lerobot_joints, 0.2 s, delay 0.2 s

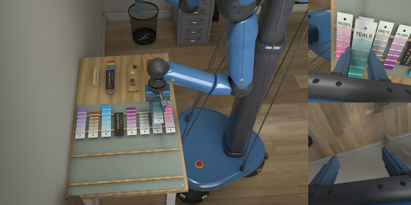R joints 33 15 98 0 -113 -33, 448 -455 94, 0 0 -100, 0 100 0, 94. L joints 4 -18 130 -1 -112 -86, 310 234 73, -1 2 -100, 99 13 0, 38. Torso joints 695. Base. Camera 260 1079 1121, 5 -64 -77, -100 -6 -1
{"right_j1.pos": 33.0, "right_j2.pos": 15.4, "right_j3.pos": 97.6, "right_j4.pos": 0.0, "right_j5.pos": -113.0, "right_j6.pos": -33.0, "right_grip.pos": 100, "left_j1.pos": 3.5, "left_j2.pos": -17.9, "left_j3.pos": 130.1, "left_j4.pos": -1.1, "left_j5.pos": -112.5, "left_j6.pos": -86.4, "left_grip.pos": 40, "t1.pos": 695.1, "forward.pos": 0.0, "left.pos": 0.0, "turn_left.pos": 0.0}

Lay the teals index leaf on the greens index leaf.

{"right_j1.pos": 33.0, "right_j2.pos": 15.4, "right_j3.pos": 97.6, "right_j4.pos": 0.0, "right_j5.pos": -113.0, "right_j6.pos": -33.0, "right_grip.pos": 100, "left_j1.pos": -19.4, "left_j2.pos": -13.5, "left_j3.pos": 126.4, "left_j4.pos": -0.4, "left_j5.pos": -113.4, "left_j6.pos": -62.7, "left_grip.pos": 36, "t1.pos": 695.1, "forward.pos": 0.0, "left.pos": 0.2, "turn_left.pos": 0.0}
